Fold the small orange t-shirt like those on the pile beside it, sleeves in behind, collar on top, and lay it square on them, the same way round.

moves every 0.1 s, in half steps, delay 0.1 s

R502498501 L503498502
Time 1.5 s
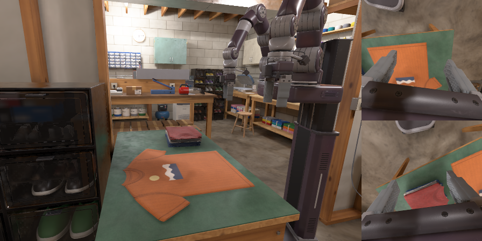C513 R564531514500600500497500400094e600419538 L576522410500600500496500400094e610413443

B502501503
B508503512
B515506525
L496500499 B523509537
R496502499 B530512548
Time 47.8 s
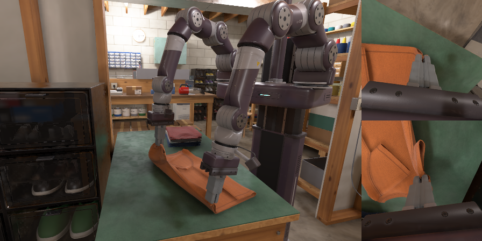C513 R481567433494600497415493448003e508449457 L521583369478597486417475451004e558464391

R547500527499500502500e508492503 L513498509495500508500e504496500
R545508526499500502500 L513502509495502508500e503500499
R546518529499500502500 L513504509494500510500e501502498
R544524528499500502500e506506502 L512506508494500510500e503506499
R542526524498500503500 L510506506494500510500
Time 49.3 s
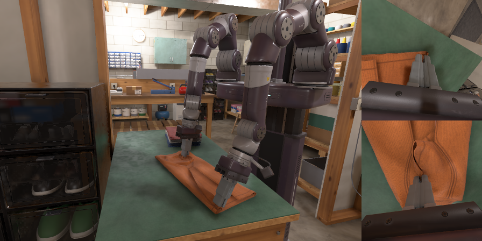C513 R506586448489599493415487449003e526462468 L527589372459588475425452455004e560470392

R507516504
hold
hold
hold
R502496501499500502540 L500492500502500501540
R502494501499502502540 L500486500502500501540
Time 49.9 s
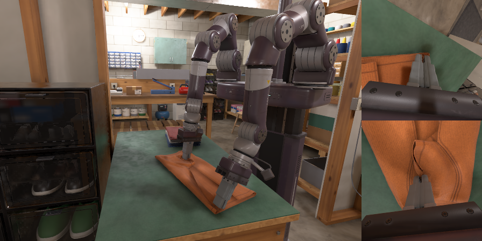C513 R507589449488599493415486449003e528466469 L527590372457587474426450456004e560472392

R502492501500502500539 L503486502500500500540
R502492501 L505490503500500500540
R505496503501500498500 L507492504501500498540
R508496505502500497500 L512492508502500497540
R510494506503500495500 L519494512504500493517
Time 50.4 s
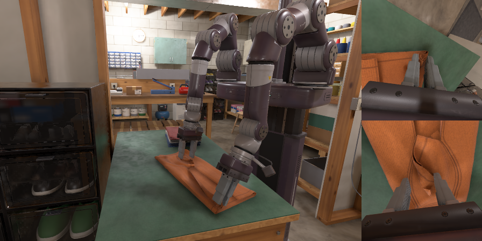C513 R507588449488599493415486450047e528465469 L528587372458587475425451455030e561469392

R510492506504498493500 L522494514506500490500
R508488505506500490500 L522490514509500487500
R508480503506500487500 L520486513510500485500
R507474500505500489500 L515480510510500485500
R506472499504500493500 L516478508510500485500
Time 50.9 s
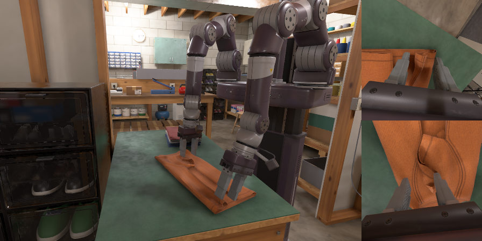C513 R509585450496600498414495449047e521459461 L533585375467592480421461452047e562464392

R503480499502500497500 L511482505
R503492502501500498500 L507492504502500497500
hold
L500500500
R500498500500500500494 L500500500500500500494
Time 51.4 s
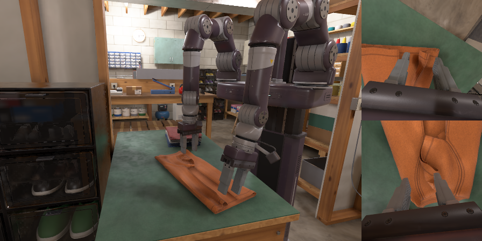C513 R510581450500600500414500449047e517455457 L535582376473595485419469451047e562459393

R496494495500496500500 L503498502500496500500
R494488491500490500500 L508494505502492501500
R490484486500488500500 L509494508503490502500
R489484484500486500500 L509494508503490502500
R489484481500484500500 L512494508503488502500
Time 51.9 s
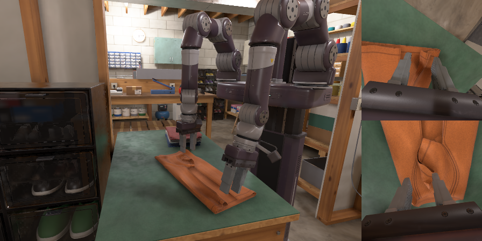C513 R508579448500600500417500444041e515453455 L536582377474595485421469447041e563459393

R490482479500484500500 L512492508503486502500
R492482479500486500500 L510494506503488502500
R491486480499486502500 L509496508502490501500
R493488481499486502500 L509496508502490501500
R493486477500484500500 L511494509503488502500
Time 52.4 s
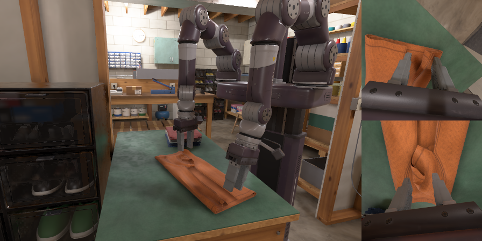C513 R505575442500600500426500433041e512449450 L538581378474595484428470437041e563457394

R495484471501480498500e508492491 L513492509505484503500
R493486462501478498500 L513494509505480503500
R499484457499474497500 L516496512505480503500
R500486452497472501500 L514492511505480503500
R500496452498470503500 L516494512505478503500
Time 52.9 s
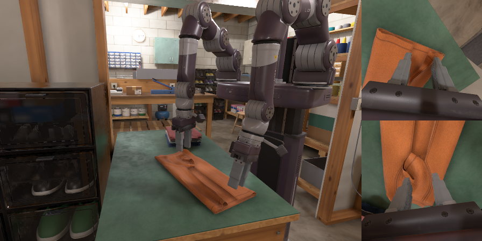C513 R504572434500600501440500420041e514447447 L541579381474595484440471426041e564455394

R502498444500468504500 L514496511507478504500
R508500439500466504500 L514496511507478504500
R513498435498466503500 L512496510507478504500
R517498433497466505500 L512498510505476503500
R519498429498466506500 L513500513507474504500
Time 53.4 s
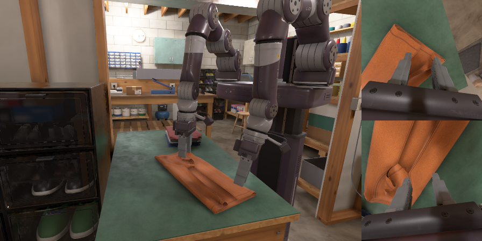C513 R504572420497600500463499407041e521450441 L545578383474595484456473414041e565454395

R521500430498466506500 L511500512508472505500
R520498432497466505500 L512500510508472505500
R521498437498466503500 L512500510507472504500
R522498443498466503500 L510500511507470504500
R520500451498468503500 L510502511508470505500
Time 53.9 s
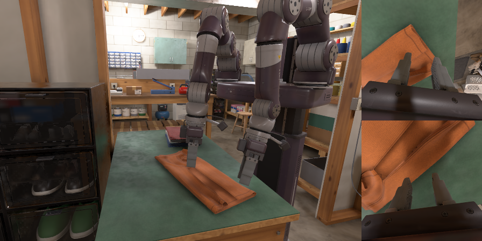C513 R510572399492600497498497400041e529455434 L548579386474595484483479404041e565455396

R519500455500472504500 L510502511508472505500
R519504460501478503500 L511502509507472504500
R518508464500480500500 L509502508507472504500
R517512466500482500500 L508504510508474505500
R517514470500482500500 L506504509507476504500
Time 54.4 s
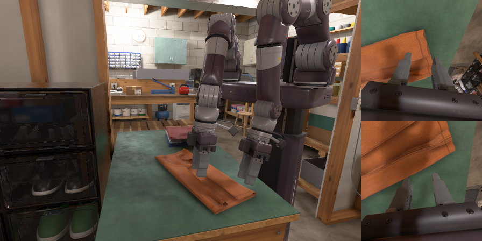C513 R515573386491599495523498403041e534461430 L551580388474595484511486402041e565456397

R517516473502482501500 L506504509507476504500
R516516475501484503500 L506504509507476504500
R514518478499484502500 L506506509505478503500
R515518481500484500500 L505506508505480503500
R515516484500486500500 L505504508505480503500
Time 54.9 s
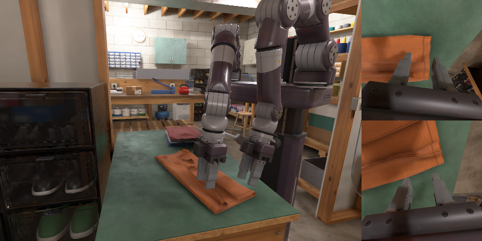C513 R520578378491599495539499408041e538470427 L552582390474595484533493406041e565457397

R513514487500488500500 L504502505505482503500
R512514489500490500500 L504504505505486503500
R511514490499490502500 L501504506503486502500
R510512492499490502500 L501502506503488502500
R506506499500494500500 L502500504502492501500
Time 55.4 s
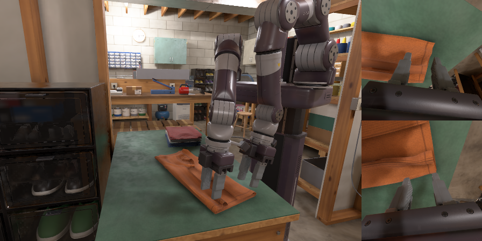C513 R523582374491599495549500413041e540477426 L553583391474595484548499412041e564459397

R502500501
hold
hold
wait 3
R500498504 L501498506
hold
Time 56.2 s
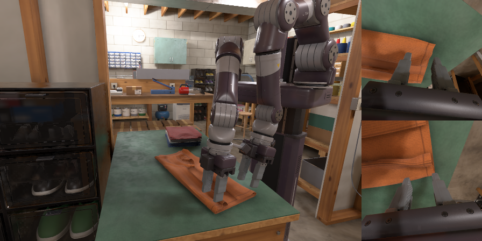C513 R524584373491599495551500414041e541478426 L553583391474595484551500414041e564459397

hold
hold
R501504503 L501504503
R502510504 L500510504
R502516504 L500516504
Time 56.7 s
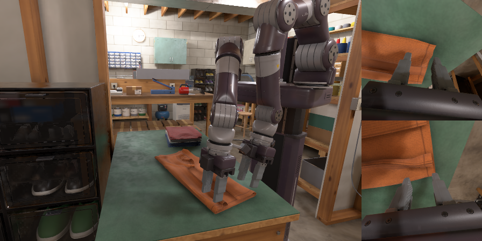C513 R524584374491599495551500414041e541479426 L554584391474595484551500414041e564460398

R502518504 L498516506
R502520504 L500518507
R502520504 L501518506
R502516501 L501516506501500503500
R502512501 L500512504
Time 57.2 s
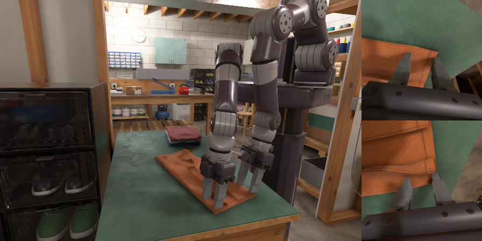C513 R524590374491599495551500414041e541484426 L553590392474595484551500414041e562465398

R501506503 L500506504500500500500
L501500503
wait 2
R501500503
hold
R501502503 L499500502
R501502503 L499502502
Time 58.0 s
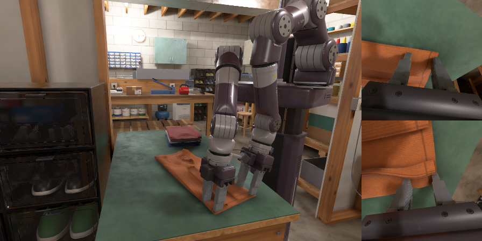C513 R524592374491599495551500414041e541486426 L553591393473595484551500414041e562467398

R501502503 L499504502
hold
R501504503 L499502502
hold
L499502502
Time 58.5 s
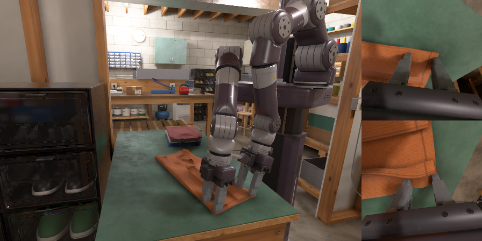C513 R524592374491599495551500414041e541486426 L553592393473595484551500414041e562468398

hold
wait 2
R500504504500500500490 L499502502500500500490
R500504504500500500490 L499504502500500500490
R501504503500500500490 L499502502500500500490
R501504503500500500490 L499502502502500501490
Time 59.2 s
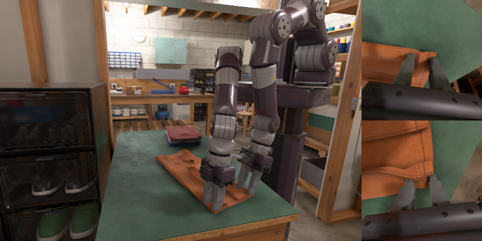C513 R524592374491599494551500414031e541486426 L553592392474595484551500414032e562468398

R500504504500500500490 L501502503502500501490
R500504504500500500490 L502502501500500500490
R500504504500500500493 L500504500500500500494
R500504504502500501493 L499504502500500500494
L501502503
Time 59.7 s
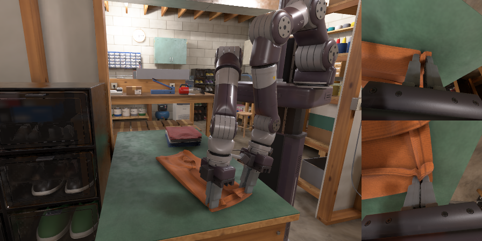C513 R524592374491599494551499414006e541486426 L553592392473595484551500414007e562468398

hold
hold
hold
L501504503
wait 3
R501506503
hold
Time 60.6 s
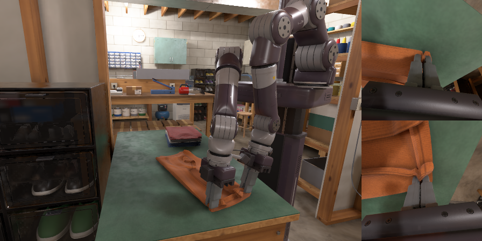C513 R524592374491599495551500414006e541487426 L553592392473595484551500414007e562468398

R501504506
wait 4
L502502501
hold
L501504503
hold
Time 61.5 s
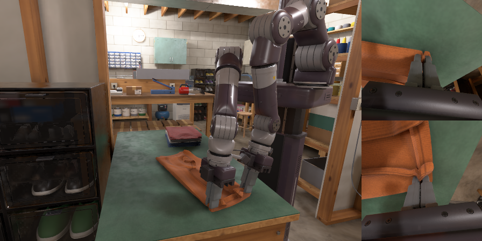C513 R524592374491599495551500414006e541487426 L553592392473595484551500414007e562468398

hold
hold
hold
hold
hold
hold
R500506504
hold
hold
R501504503
hold
hold
hold
hold
L501502503
hold
hold
L502504501
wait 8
L501502503
hold
L502504501
hold
hold
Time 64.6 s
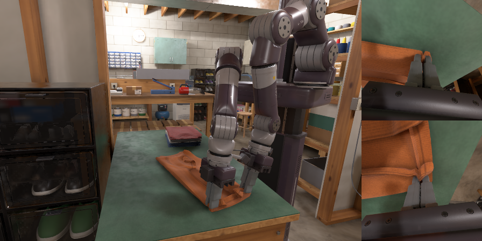C513 R524592374491599495551500414006e541487426 L553592392473595484551500414007e562468398

R499494509498500499500 L498492506
R496482514 L495482511
R492474516499500497490 L493474515
R492468516 L493470515
R493468519499500497500 L492468516
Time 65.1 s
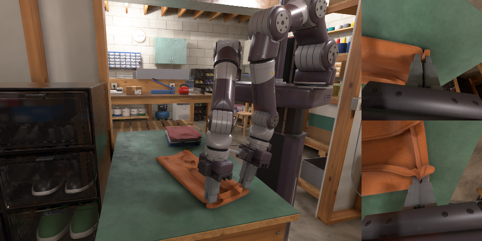C513 R523589375492599494552499414005e540481426 L552588394474595484551500414007e561465400

R493466519499502497500 L491466518
R490466520499500497500 L492468521501500498500
R488466523499500497500 L489468521
R487466525499500497500 L486466522
R487466525499500497500 L487466525
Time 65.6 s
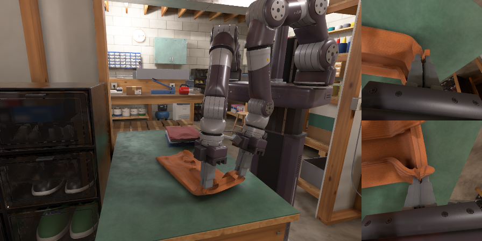C513 R520580380494600493551497414005e537470428 L549580399474595485551500414007e561455406

R486468526498500496500 L486468526501500498500
R487470527 L487470525
R491480518499500497500 L492482516
L497494508
hold
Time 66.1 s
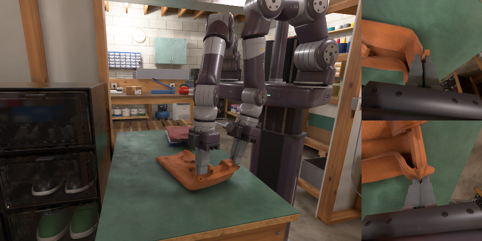C513 R517573386497600491551494414005e533460431 L546572404475596485551500414007e561448413

hold
hold
hold
R495480516499502497500 L493482515
R486464526499502494500 L486464526501500498500
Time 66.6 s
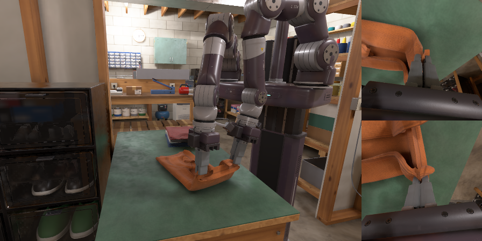C513 R517572387497600492551494414005e533460431 L546572405475596485552500414007e561448413

R481458533499500494500 L481460533
R483462534499500494500 L480464535503502499500
R481464533499500494500 L478466534
R481468533499500494500 L481468533503500499500
R480470535499500494500 L480470535504500498500
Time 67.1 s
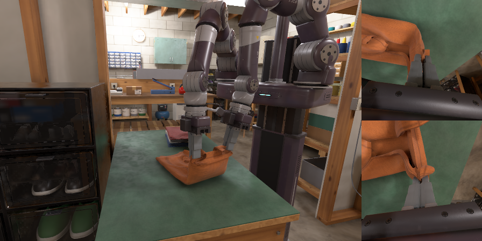C513 R512562395503599490551490414005e528450437 L541562413475596487551501414007e563439421

R482474536499500494500 L480476535
R481478538498498492500 L479480536504500500500
R479482536498500492500 L479482536504500500500
R481486538499500494500 L479486536503502499500
R481490538499500494500 L479492536503502499500
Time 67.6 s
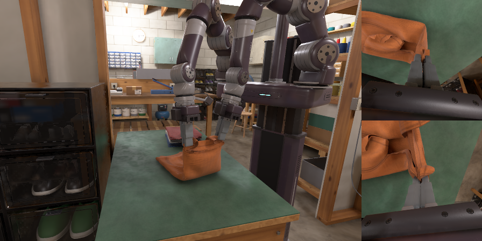C513 R506556404509599488550485415005e522442444 L535556423476597490551504414007e564433428

R482496536499500494500 L479498536504500500500
R482504536499500494500 L477502535504500500500
R481512538499500494500 L479510536
R479516536498500496500 L480518535503502499500
R479524536498500496500 L479524536504502500500
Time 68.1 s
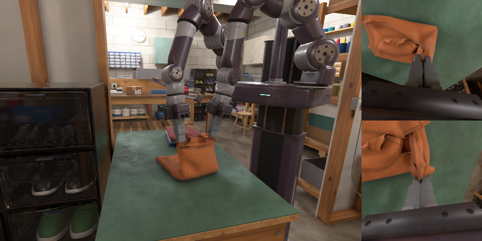C513 R500558414514598486549481415004e516441450 L529558433477597493551505414007e560434434

R482528536 L479526536504500500500
R482532536499500497500 L480532535
R482534536498500496500 L480534535504500500500
R482536536498500496500 L481534533
R484534532499500497500 L482532531
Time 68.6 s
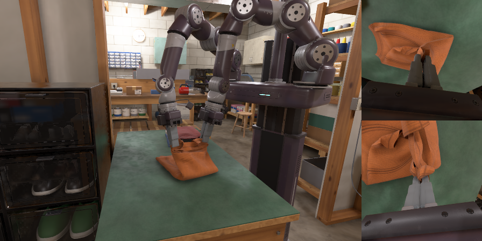C513 R494567424518597484549477416004e507447454 L523567442477597496551508414007e554442440

R491520518 L489518521502502501500
hold
L503496499502500501500
L504498498
hold
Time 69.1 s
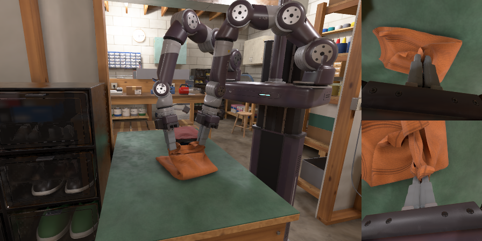C513 R493570427519597484549477416004e504451455 L522570446477597497550509414007e552447443

R502498501
hold
hold
R503498499 L501498498
hold
L503498499
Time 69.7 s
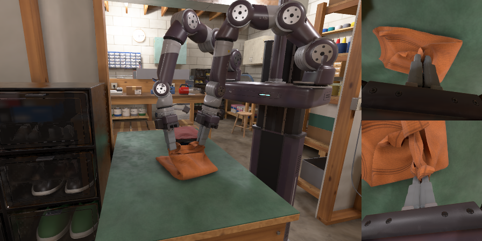C513 R492570427519597484549477416004e504451455 L521570445477597497550509414007e552447443

R503498499
hold
R500504504498500499500 L500502504
R492512516 L493512515502500501500
R487520525 L487520525503500502500
R484522528 L486522529
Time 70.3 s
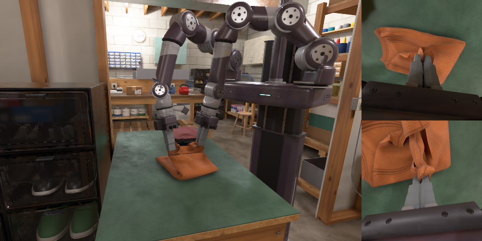C513 R491572429519597484548476416004e502452456 L520572447477597498550510414007e552448444

R484524528500500500500 L485522531503502502500
R486524529 L485524531
R486524529500500500500 L484524528503500502500
R484526528 L484524528505500503500
R487526527498500499500 L486524526
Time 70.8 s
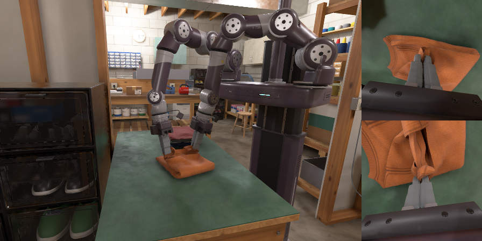C513 R486579437520597484549476416004e497458461 L515579456476597500550513414007e549456449

R488522523 L487522525
R489522521 L488520523502500501500
R490520520500500500500 L489518521504502500500
R494518517 L491516518
R493514515 L493516515
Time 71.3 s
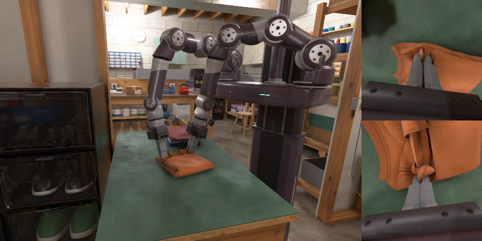C513 R483586443521596483548474416004e492465465 L512586462475597503549515414007e548463452

R495510511 L495510511
R498504506498500499500 L498504506
L499500502502500501500
R503498499 L500498500
hold
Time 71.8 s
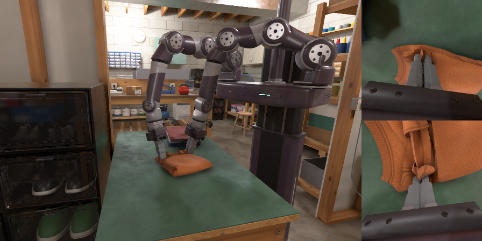C513 R481588445522596482548473417005e490467467 L511588464475597504549516414007e547466454

hold
hold
R502496501501500503531 L502498501500500500529
R503494499 L502496501498498499500
R503494499 L503494499
R503494499 L503494499500500500500
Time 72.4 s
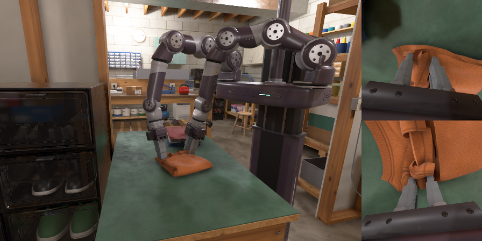C513 R481588445520596482549474417035e491467467 L510587464476597503550515415036e546466454

R501494503 L501494503
R497494508 L498494506
R497492512 L495492511
R496488514 L494488513
R496482510 L496484510
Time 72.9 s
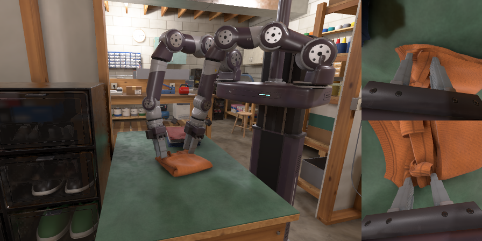C513 R481586447520596482549474416036e490466468 L509586465476597503550515415036e545464455

R498476503 L500478504
R505472496 L505472496
R510470492 L508470491
R507480493 L508480491
L508494495
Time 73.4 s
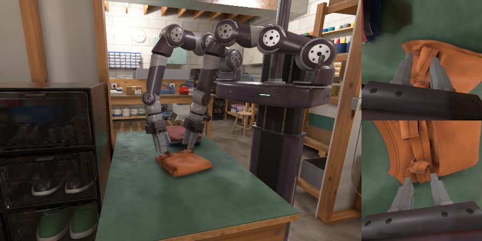C513 R480580447520596482549474416036e491460469 L509580466475597503549516414036e545459455

hold
hold
hold
hold
R504496498
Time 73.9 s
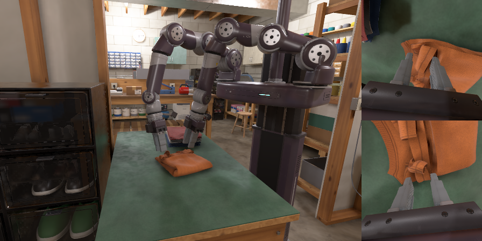C513 R480580447520596482549474416036e491460469 L509579466476597503550515414036e546458455

R504496498
hold
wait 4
R510496492501500503500 L508496491
R515494484502500504500 L515494481499500497500
R518492476504500505500 L521492475498500496500
